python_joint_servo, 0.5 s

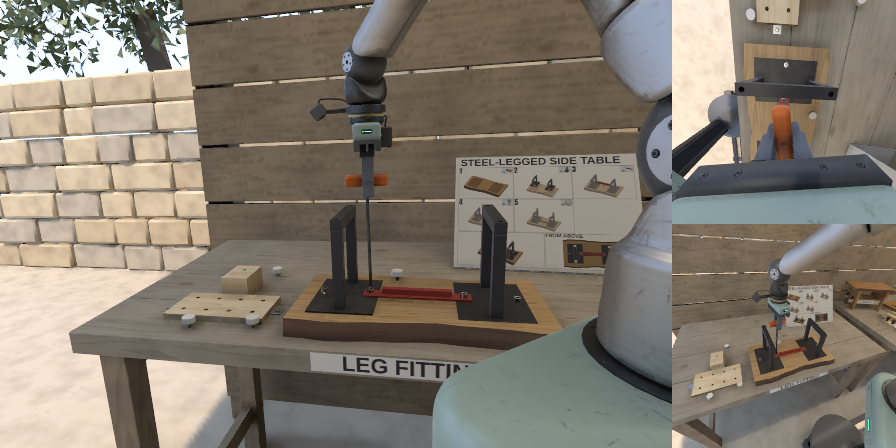R joints 12 30 11 96 -7 54 -57, 572 -36 243, 0 0 -100, 85 -53 0, 19. Torso joints 582. Camera -85 379 355, 86 -45 -22, -47 -88 -4
arm.servo_j([0.214, 0.519, 0.197, 1.683, -0.120, 0.951, -0.987])
arm.gripper.move(0.019)
torso.move(0.582)

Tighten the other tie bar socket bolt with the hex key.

arm.servo_j([0.356, 0.544, 0.392, 1.680, -0.244, 0.966, -1.766])
arm.gripper.move(0.011)
